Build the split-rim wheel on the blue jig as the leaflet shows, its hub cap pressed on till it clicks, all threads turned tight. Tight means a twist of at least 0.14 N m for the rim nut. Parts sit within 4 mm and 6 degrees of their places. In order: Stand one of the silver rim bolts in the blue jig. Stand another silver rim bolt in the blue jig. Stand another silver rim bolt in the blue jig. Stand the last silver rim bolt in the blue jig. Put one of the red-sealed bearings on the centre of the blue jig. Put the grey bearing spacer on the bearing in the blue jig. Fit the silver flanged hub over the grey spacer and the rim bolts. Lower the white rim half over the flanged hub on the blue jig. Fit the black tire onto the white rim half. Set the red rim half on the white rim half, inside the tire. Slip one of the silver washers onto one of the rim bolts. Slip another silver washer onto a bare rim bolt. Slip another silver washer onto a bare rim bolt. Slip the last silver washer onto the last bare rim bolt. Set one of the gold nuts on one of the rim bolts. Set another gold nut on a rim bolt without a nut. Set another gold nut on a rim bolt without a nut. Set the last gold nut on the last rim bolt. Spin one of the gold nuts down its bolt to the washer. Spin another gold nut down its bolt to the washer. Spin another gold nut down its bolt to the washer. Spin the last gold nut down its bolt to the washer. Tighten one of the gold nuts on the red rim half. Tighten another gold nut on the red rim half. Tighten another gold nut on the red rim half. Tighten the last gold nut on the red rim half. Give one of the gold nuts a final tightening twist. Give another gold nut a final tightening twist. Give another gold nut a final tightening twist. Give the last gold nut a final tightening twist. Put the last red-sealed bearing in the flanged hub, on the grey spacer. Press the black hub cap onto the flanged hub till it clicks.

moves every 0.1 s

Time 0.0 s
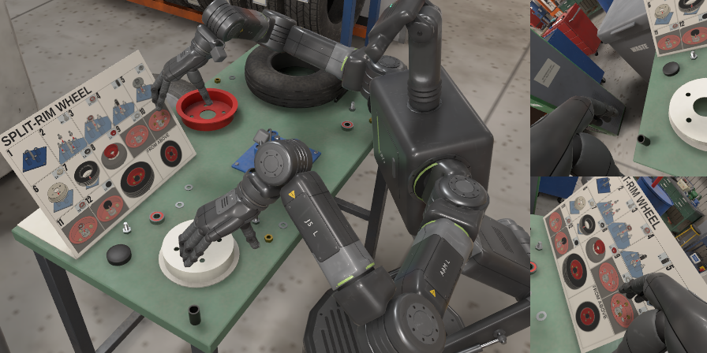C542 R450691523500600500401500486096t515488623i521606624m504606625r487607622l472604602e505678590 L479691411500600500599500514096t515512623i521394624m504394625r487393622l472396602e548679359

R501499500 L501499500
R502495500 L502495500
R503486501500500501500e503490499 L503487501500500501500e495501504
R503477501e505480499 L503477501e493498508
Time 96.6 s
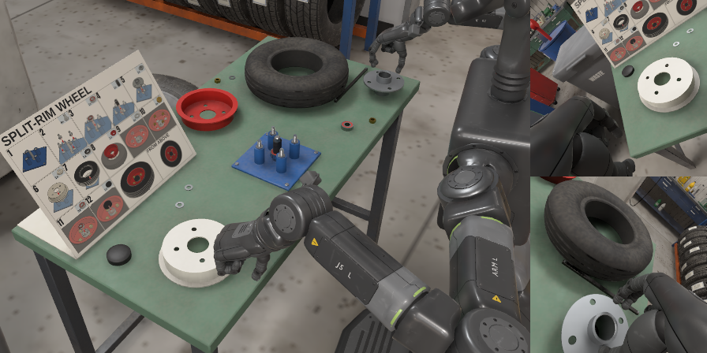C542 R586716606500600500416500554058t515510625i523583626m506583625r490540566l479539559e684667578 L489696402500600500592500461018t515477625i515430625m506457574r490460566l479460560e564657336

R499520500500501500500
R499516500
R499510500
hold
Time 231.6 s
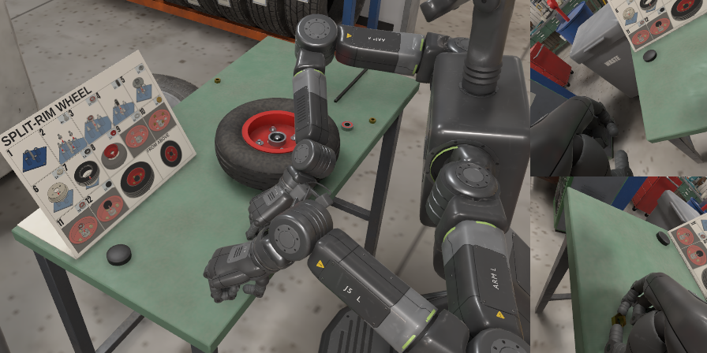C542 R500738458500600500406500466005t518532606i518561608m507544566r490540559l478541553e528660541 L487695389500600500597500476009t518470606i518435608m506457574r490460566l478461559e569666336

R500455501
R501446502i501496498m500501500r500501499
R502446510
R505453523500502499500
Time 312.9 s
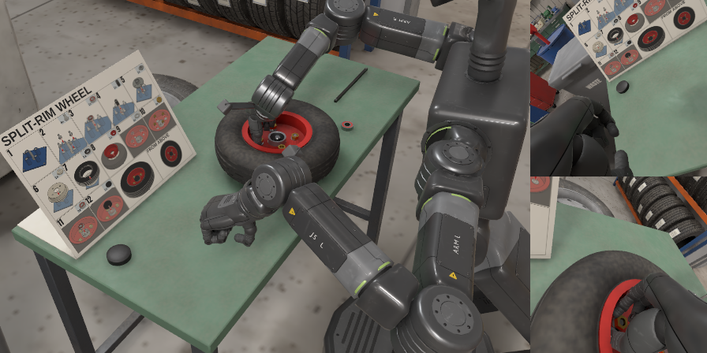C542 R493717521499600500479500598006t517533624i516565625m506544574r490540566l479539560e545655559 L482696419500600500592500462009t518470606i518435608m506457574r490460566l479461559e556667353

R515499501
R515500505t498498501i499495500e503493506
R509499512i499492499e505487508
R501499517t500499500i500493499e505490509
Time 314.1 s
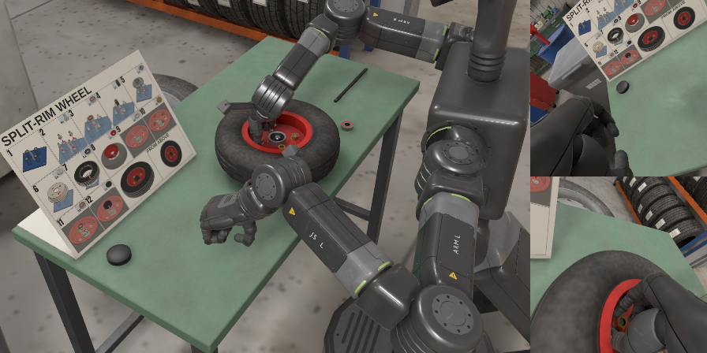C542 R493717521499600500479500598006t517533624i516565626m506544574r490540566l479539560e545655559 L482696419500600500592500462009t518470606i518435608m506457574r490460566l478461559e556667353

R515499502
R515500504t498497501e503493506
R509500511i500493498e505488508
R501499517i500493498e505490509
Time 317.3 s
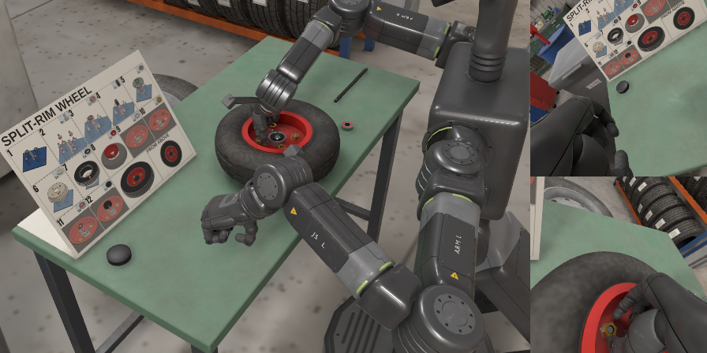C542 R494717525500600500478500598012t509525625i516562625m506544574r490540566l479539560e546652562 L482695419499600500592501462009t518470606i518435608m506457574r490460566l479461559e556667353

R491500499
Rt507509499
Rt504508499
Rt503508499i500502501
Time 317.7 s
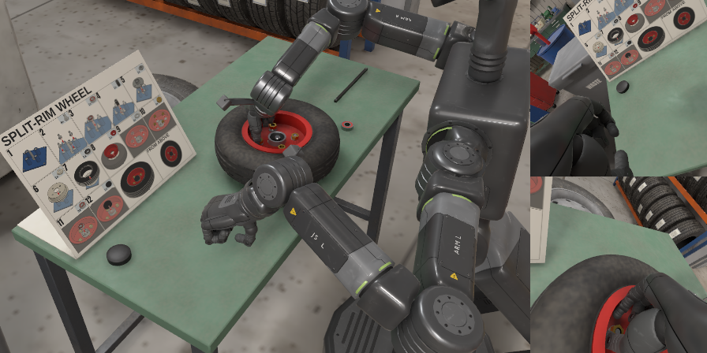C542 R492717525499600500479500598010t517528625i515562625m506544574r490540566l479539560e546652561 L482695419500600500592501462009t518470606i518435608m506457574r490460566l479461559e556667353

Rt501507499
Rt500506499
R501499494t498505498e497505494
R503499485i500501500e496507490
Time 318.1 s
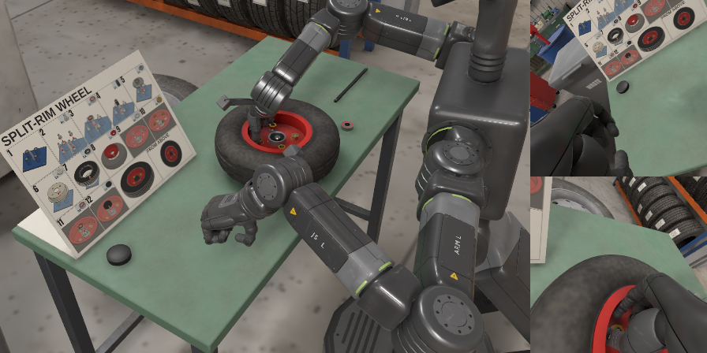C542 R492717525499600500479500598007t518532625i515563626m506544574r490540566l479539560e545653560 L482695419499600500592501462009t518470606i518435608m506457574r490460566l479461559e556667353

R508500486t497502499
R512500495t498496501i500500499
R515499501t499495501i500497499
R516499504i500494499e503493506
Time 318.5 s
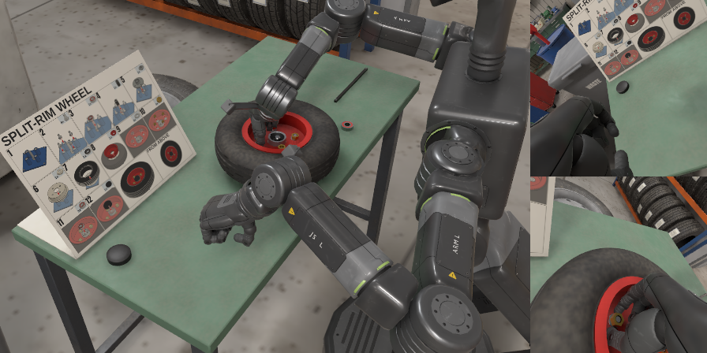C542 R495717521499600500479499598009t515532624i515569626m506544574r490540566l479539560e545654560 L482696419500600500592500462009t518470606i518435608m506457574r490460566l479461559e556666353

R510499511i500492499e505488508
R502499518i500492498e505490509
R494499515i500496499e503495505
R489500507i500501500
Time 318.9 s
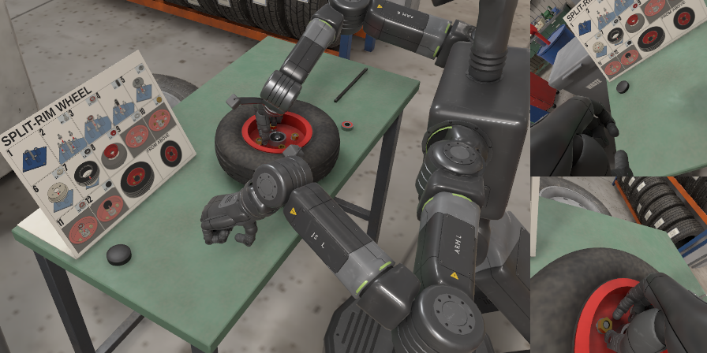C542 R497717526499600500478500598008t514529624i516561625m506544574r490540566l479539560e547650563 L482695419500600500592501462009t518470606i518435608m506457574r490460566l479461559e556666353

R487499500t501502500
R487500496t505504500
R492500490t507507500e494507487
R499500484t507508499e494514489
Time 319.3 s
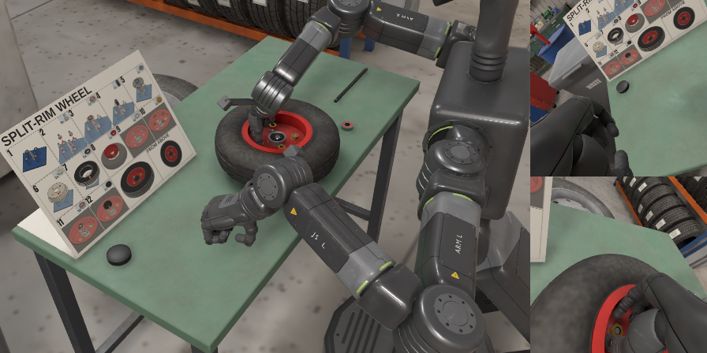C542 R492717524499600500478500598010t514528625i516562625m506544574r490540566l479539560e546652559 L482696419500600500592500462009t518470606i518435608m506457574r490460566l479461559e556666353

R508499487t503505499
R513499495t500500499
R515499501t499498500
R516499504e503494506
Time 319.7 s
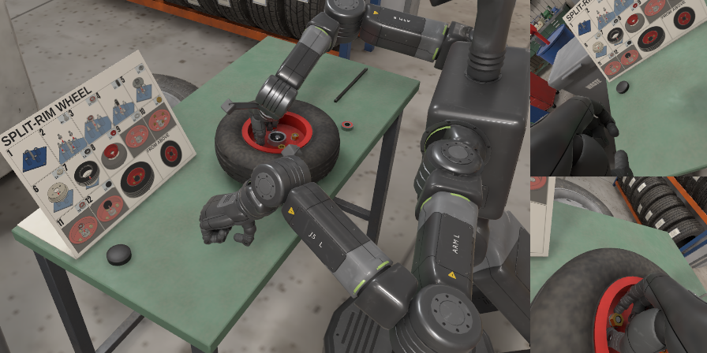C542 R495717521499600500479500598009t516532624i515568626m506544574r490540566l479539560e545654560 L482696419500600500592500462009t518470606i518435608m506457574r490460566l478461559e556666353

R510499511t499499501i500493499e505488508
R501499518i500493499e505490509
R493499515e502496504
R489499507i500501500
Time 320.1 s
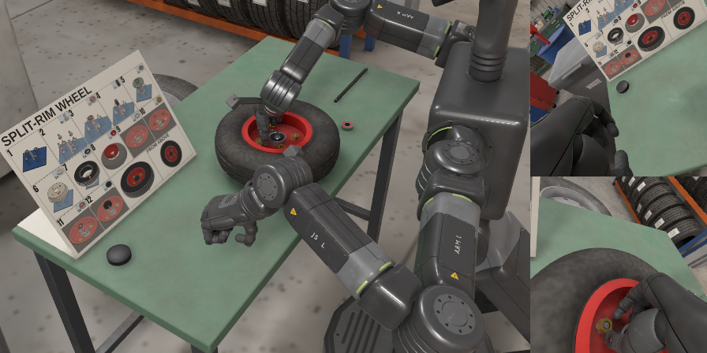C542 R496717526499600500478500598010t514528625i515562625m506544574r490540566l479539560e547650563 L482695419500600500592501462009t518470606i518435608m506457574r490460566l479461559e556667353

R488499500t502503499
R487500496t505505499
R492500490t507507498e494508487
R500500484t507509498e493514487
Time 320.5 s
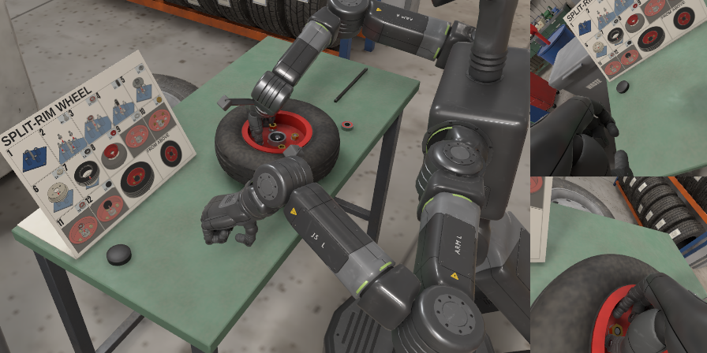C542 R492717524499600500478500598010t514528625i516563625m506544574r490540566l479539560e546652560 L482695419499600500592501462009t518470606i518435608m506457574r490460566l479461559e556667353

R508499487t503505499
R512499495t500500501
R515499501t499497501
R516499504i499495499e503494506
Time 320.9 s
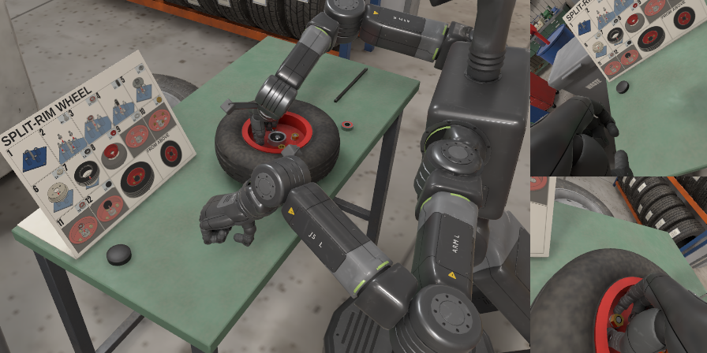C542 R495717521498600500479500598009t516532624i516569626m506544574r490540566l479539560e545654560 L482696419500600500592500462009t518470606i518435608m506457574r490460566l479461559e556666353

R511499511t499499500i499493499e505488508
R502499518i500492498e505490509
R494499515i500497499e502496504
R489500506i500501500
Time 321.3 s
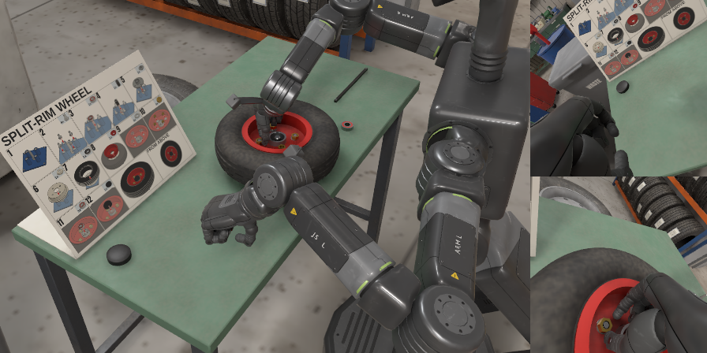C542 R497717526499600500478500598010t514527625i516561625m506544574r490540566l479539560e547650563 L482695419499600500592501462009t518470606i518435608m506457574r490460566l479461559e556666353

R487500500
R487500497t504506499
R492499491t505508499e494507487
R500499484t506510499e494512488
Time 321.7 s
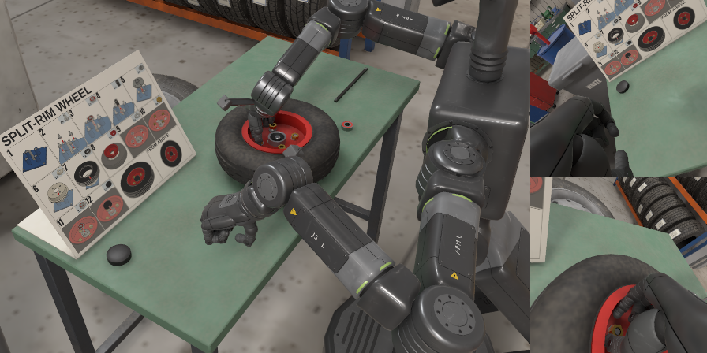C542 R492717524499600500479500598010t515529625i515563625m506544574r490540566l479539560e546652560 L482695419500600500592500462009t518470606i518435608m506457574r490460566l479461559e556667353

R508499486t502504499e496510493
R512499495t499500500
R515499501t499497501
R516499504i500494499e503493506
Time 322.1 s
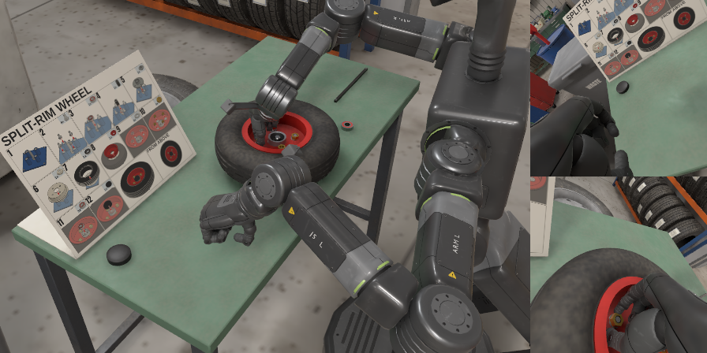C542 R495717521499600500479499598010t516532624i515569626m506544574r490540566l479539560e545654560 L482696419500600500592500461009t518470606i518435608m506457574r490460566l479461559e556666353

R510499511i500492499e505486507
R501499518i500492499
R494499515i500498500
R490500506i500501500
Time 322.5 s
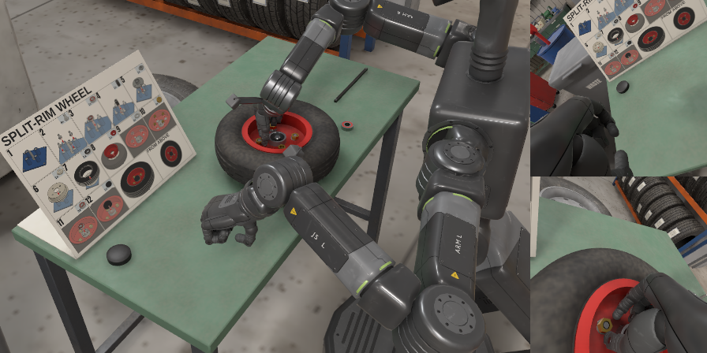C542 R497717526499600500478500598010t514527625i515561625m506544574r490540566l479539560e547651563 L482695419500600500592501462009t518470606i518435608m506457574r490460566l478461559e556666353

R487500500t501504499i500502500
R487500497t503507498
R493499490t505509498e494507487
R500499484t506510498e494512488
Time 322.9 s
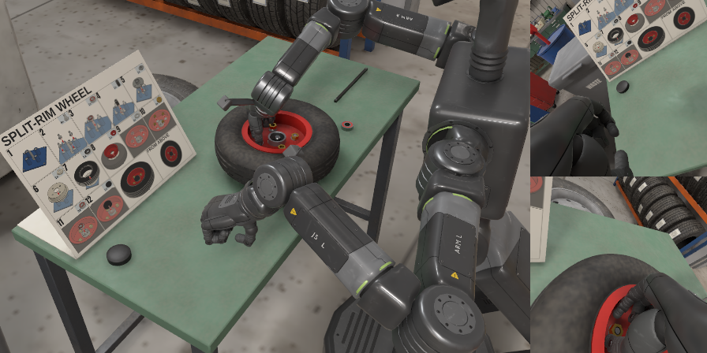C542 R492717524499600500478500598009t514529624i516563625m506544574r490540566l479539560e546652560 L482695419500600500592501462009t518470606i518435608m506457574r490460566l478461559e556666353

R507499487t502505499e497510495
R512499496t500499500
R515499501t499497501
R516499503i500494499e503493506
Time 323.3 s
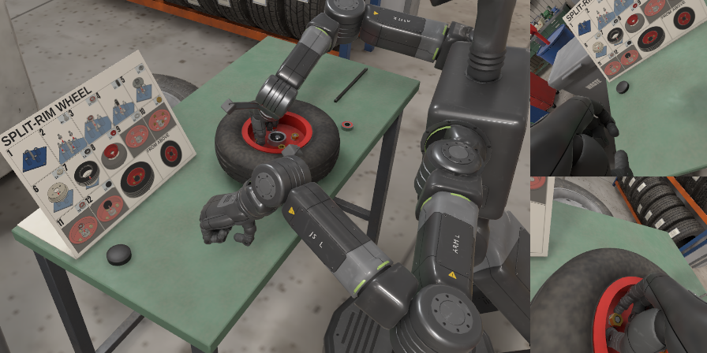C542 R495717521499600500479499598009t516532624i515569626m506544574r490540566l479539560e545654560 L482696419500600500592500461009t518470606i518435608m506457574r490460566l478461559e556666353

R510499510i500492499e505486507
R501499518i500492498e506482507
R493499515i500497499
R490499507i500501500
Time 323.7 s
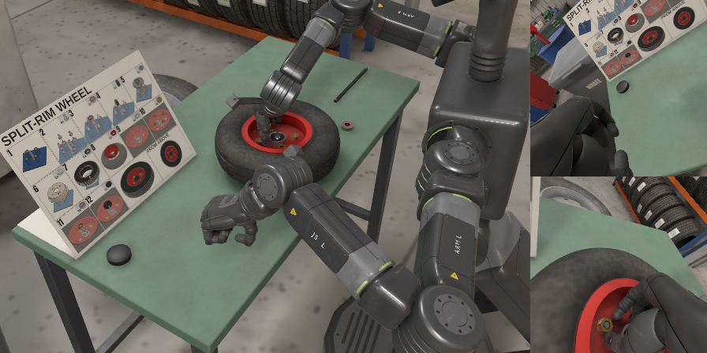C542 R496717526499600500478500598010t514527625i516560625m506544574r490540566l479539560e547649563 L482695419500600500592500462009t518470606i518435608m506457574r490460566l478461559e556667353

R487499500
R487500498t504507499i500502501
R491500499
Rt505510498
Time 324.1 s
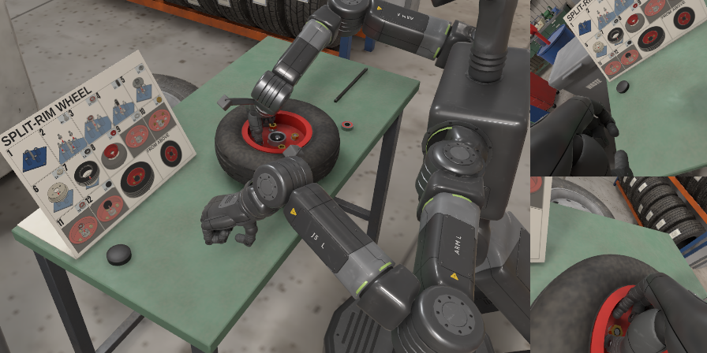C542 R492717525499600500478500598011t515527625i515562626m506544574r490540566l479539560e546650560 L482695418500600500592501462009t518470606i518435608m506457574r490460566l478461559e556667353

R499499502t502508498
Rt501507499i500501500
Rt500507499
R500499498t499506499i500502500
